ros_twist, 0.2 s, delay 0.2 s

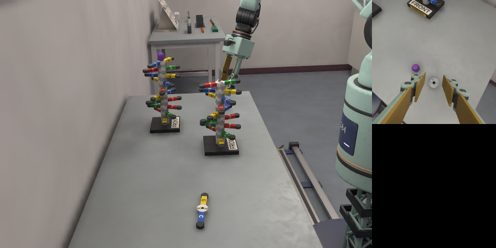R 502 -501 73, 32 19 -93, 48 -88 -1, 50. Camera 679 1141 645, 1 -91 -41, -100 1 -4

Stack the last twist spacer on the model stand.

twist: {linear: {x: 0.000, y: 0.000, z: 0.000}, angular: {x: 0.00, y: 0.00, z: 0.00}}
gripper: {position: 0.050}
